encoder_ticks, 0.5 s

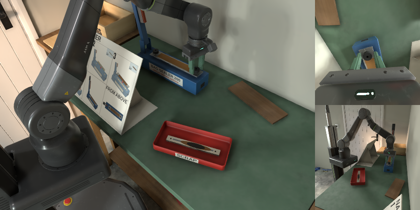R joints -13 50 71 0 59 97, 641 68 102, 0 0 -100, -100 -10 0, 37. Torso joints 482. Base. Camera 144 -604 736, 29 64 -71, 87 -48 -7
1900,2619,2856,2049,2718,3157,37,482,0,0,2048

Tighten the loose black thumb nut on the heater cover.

1901,2619,2855,2051,2719,2385,37,482,0,0,2048
